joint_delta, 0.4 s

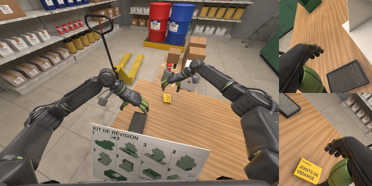R joints 71 39 -71 58 108 -71 -68, 580 -231 912, 0 -1 -100, 19 98 -1, 84, tips 15 -3 124, 21 96 125, 4 96 125, -13 97 122, -28 98 106. L joints 56 30 -55 110 87 -82 -32, 377 23 969, -1 0 -100, 19 98 0, 96, tips 15 19 119, 21 -113 120, 4 -113 121, -13 -114 118, -28 -111 98. Torso joints 447. Base. Head -1 48. Camera 103 -3 1414, 67 -1 -74, -2 -100 0

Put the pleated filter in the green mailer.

R500499500497501498499500t500500500i500500500m500500500r500500500l500500500 L460459456441459533420500t500500500i500501500m500500500r500500500l500500500 B500500500
